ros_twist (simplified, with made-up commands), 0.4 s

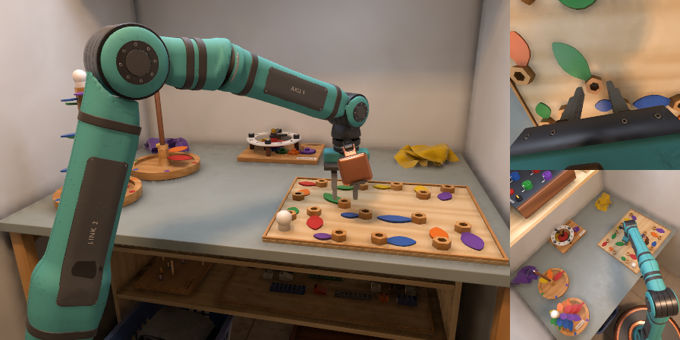R 589 -509 43, 0 0 -100, 8 -100 0, 42. Base. Camera -456 -512 456, 93 22 -31, 21 -98 -4

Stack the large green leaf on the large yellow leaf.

twist: {linear: {x: -0.002, y: -0.001, z: -0.021}, angular: {x: 0.00, y: 0.00, z: 0.00}}
gripper: {position: 0.030}
cmd_vel: {linear: {x: 0.000, y: 0.000}, angular: {z: 0.000}}
